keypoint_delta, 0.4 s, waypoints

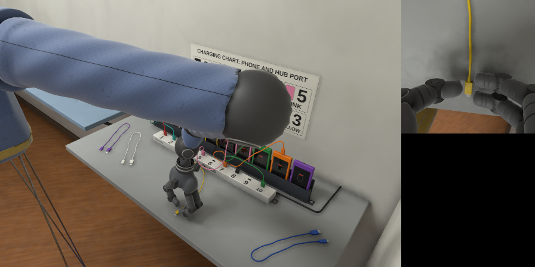R -67 794 740, -11 99 -2, 76 7 -64, 15, tips 0 -19 158, 15 18 160, -15 18 160. Base. Camera 1661, 0 54 84, 100 -1 0

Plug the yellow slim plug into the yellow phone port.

R497515498502501505509501499t500500500i500501500m500500500
